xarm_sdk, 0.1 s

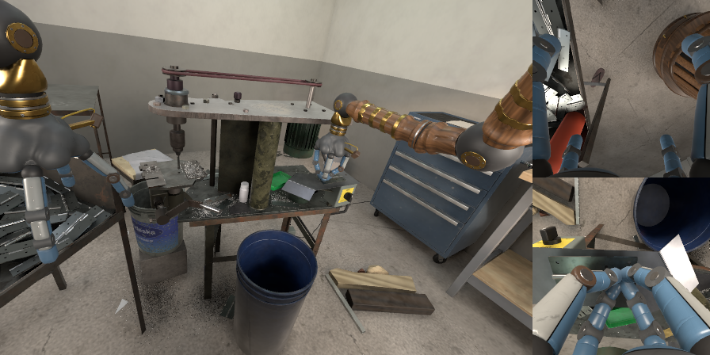R 620 -473 212, 0 0 -100, 71 70 0, 2, tips 0 -10 178, 11 -1 179, -1 11 179, -11 0 179. L 493 321 322, 0 0 -100, 0 -100 0, 195, tips 0 110 179, 110 0 179, 0 -110 179, -110 0 179. Camera 18 190 643, 73 -47 -49, -47 -87 14
right.set_servo_cartesian([620.0, -473.2, 211.8, -179.8, 0.1, 134.6])
right.set_gripper_position(8)
right.move_thumb(0.0, -10.5, 178.4)
right.move_index(11.5, -0.7, 179.5)
right.move_middle(-0.6, 11.0, 179.4)
right.move_ring(-11.2, 0.4, 179.4)
left.set_servo_cartesian([493.3, 321.3, 321.9, -179.9, 0.1, 0.0])
left.set_gripper_position(850)
left.move_thumb(0.0, 109.7, 178.8)
left.move_index(109.8, 0.0, 178.8)
left.move_middle(0.0, -109.8, 178.8)
left.move_ring(-109.8, 0.0, 178.8)

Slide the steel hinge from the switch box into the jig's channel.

right.set_servo_cartesian([615.6, -442.3, 214.8, -179.8, 0.0, 136.6])
right.set_gripper_position(0)
right.move_thumb(0.0, 1.3, 171.1)
right.move_index(-8.1, 0.0, 167.3)
right.move_middle(0.2, -8.0, 167.6)
right.move_ring(7.8, 0.3, 167.4)
left.set_servo_cartesian([493.0, 321.5, 321.8, -180.0, 0.1, 0.0])
